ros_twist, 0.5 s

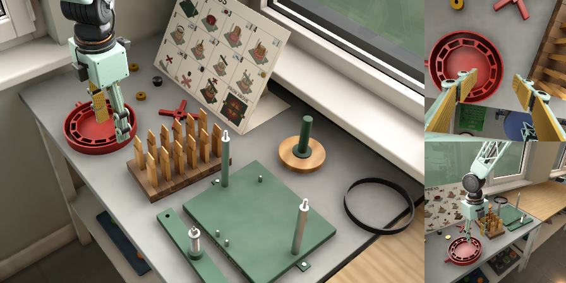R 679 455 76, -1 0 -100, 3 -100 0, 85. Base. Camera 319 -409 906, 44 55 -71, 78 -63 -1

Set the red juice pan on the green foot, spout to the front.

twist: {linear: {x: 0.002, y: -0.004, z: -0.024}, angular: {x: 0.00, y: 0.00, z: 0.00}}
gripper: {position: 0.056}
cmd_vel: {linear: {x: 0.000, y: 0.000}, angular: {z: 0.000}}
